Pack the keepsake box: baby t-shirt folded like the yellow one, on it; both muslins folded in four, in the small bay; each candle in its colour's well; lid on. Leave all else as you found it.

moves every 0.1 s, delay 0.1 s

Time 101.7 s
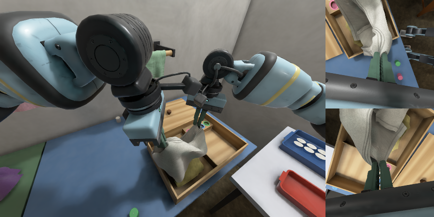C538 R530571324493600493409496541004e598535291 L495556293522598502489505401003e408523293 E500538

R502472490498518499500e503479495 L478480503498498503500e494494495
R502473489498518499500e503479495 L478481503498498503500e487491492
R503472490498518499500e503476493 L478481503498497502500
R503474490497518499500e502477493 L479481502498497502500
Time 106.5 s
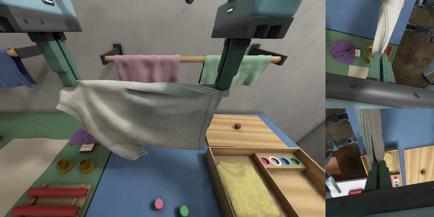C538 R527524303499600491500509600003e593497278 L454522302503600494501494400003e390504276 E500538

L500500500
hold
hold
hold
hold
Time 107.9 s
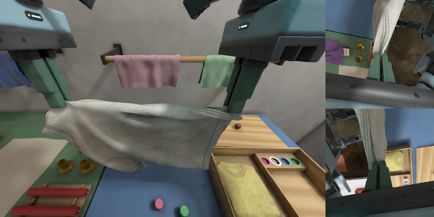C538 R528529288499599485501515599003e598499276 L455526289501599486500486401003e388506274 E500538

R501513474495500499500 L500513475494501501500
R500514474495500500500 L499514475494500501500
R500516475494500500500 L500516475493500500500
R500518477493500500500 L500519477493500500500
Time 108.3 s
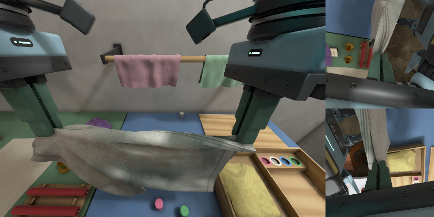C538 R528536276500597477501523597003e602500274 L454533277500597477499477403003e384508272 E500538

R500520484494500500500 L499521485495500500500
R500522495 L499522494497500500500
R500524508500500500500e502509505 L500523507500500500500e497509503
R501525518503500500500e502509505 L501525518503500500500e498509504
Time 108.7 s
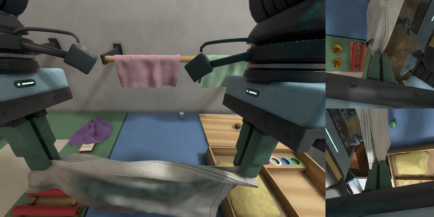C538 R528545271500596471501529596003e604504277 L454542271500596471499471404003e382512273 E500538

R501526524505500500500e501510506 L500526524505500500500
R501526526506500500500 L500525526506500500500
R500525525507499500500 L499524525507500500500
R500524525509500500500 L500524524508500500500
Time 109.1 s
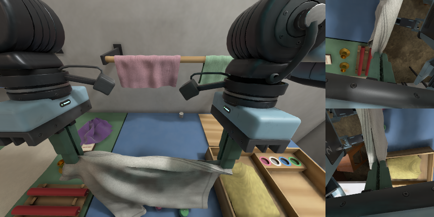C538 R528556281500597477501523597003e604509279 L454553282500598478499478402003e381518275 E500538

R500523525509500500500 L500523524509500500500
R501522525509500500500 L500522525509500501500
R501522525509500499500 L500522525508500500500
R501522524509500499500e499505503 L500522524508500500500e499507502
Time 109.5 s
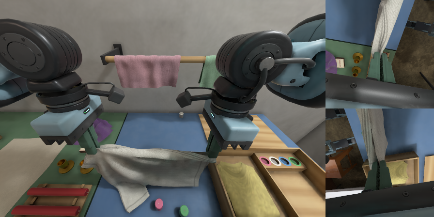C538 R528565290499599488501512599003e604513281 L455562291500599489499489401003e381522277 E500538

R501521524508500500500e499506503 L500521524509500500500
R501520523509500500500e500507503 L500520523509500500500
R501520522509500500500e500507503 L500520522509500500500
R500519521509500500500 L500519522509499500500
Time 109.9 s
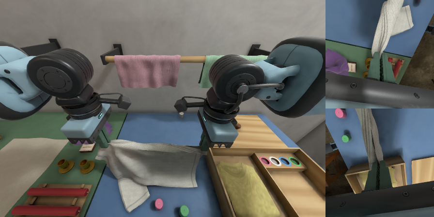C538 R528574300500600501501499600003e603516283 L455571301500600501498501400003e381525278 E500538

R500518521509500500500 L500518520509499500500
R501517520508500499500 L500517519508500500500
R501516519508500499500 L500516519508500500500
R500515518508500500500 L499515518507500500500
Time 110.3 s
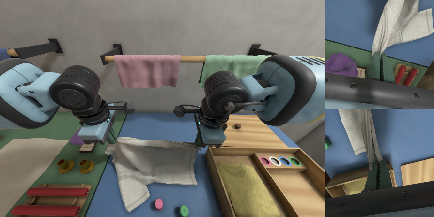C538 R528582309500599513501487599003e603519284 L455579310500599513499513401003e381529279 E500538

R500514516507500500500 L500514516507500500500
R501513515506500500500 L500513515507500500500
R501512514506500500500 L500512514506500500500
R501511512505500500500 L500510512505500500500
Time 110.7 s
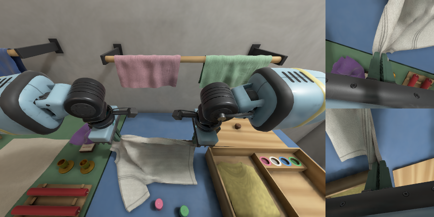C538 R528589316500597522501478597003e602522286 L455586317500597523499523403003e381533280 E500538

R501507507 L500506507
R500502503502500500500
L499500500
hold
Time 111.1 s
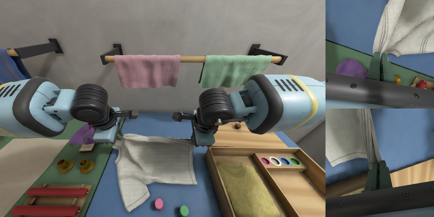C538 R528592320500596528501472596003e602524287 L455589320500596527499527404003e381534280 E500538

hold
hold
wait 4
R502504505501500499500 L500503506502500500500
R502509511502500499500 L500506512503500500500
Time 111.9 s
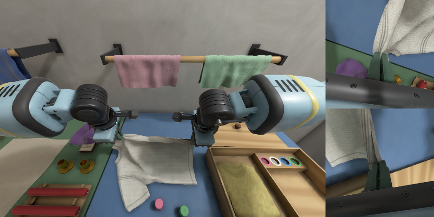C538 R528592320500596528501472596003e602524287 L455589320500596527499527404003e381534280 E500538

R502513514503500500500e498504502 L499509515503500500500e504501502
R503513515503500500500 L499509517503500500500
R503513515504500500500 L499509518504500500500
R503514516504500499500 L499511518504499501500
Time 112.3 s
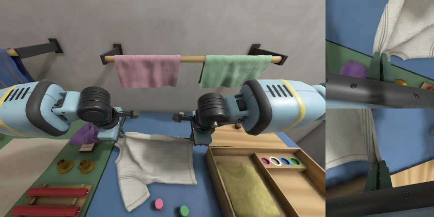C538 R529596325500595531501469595003e601526287 L455592326501595531499531405003e382535281 E500538

R503515517505500499500 L500512518505500501500
R503515517505500500500 L500512519505500500500
R503514517504501500500 L499512519504500500500
R502513517 L499512520
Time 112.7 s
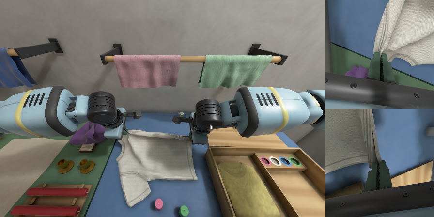C538 R530602332500593537501463593003e601530289 L455597334501593536499536407003e384539283 E500538

R502513516502500499500 L499512519502500500500
R502513513503500499500 L499512516503500500500
R502511507504500500500 L499514508504500500500
R501510502503500500500 L499515501504499500500
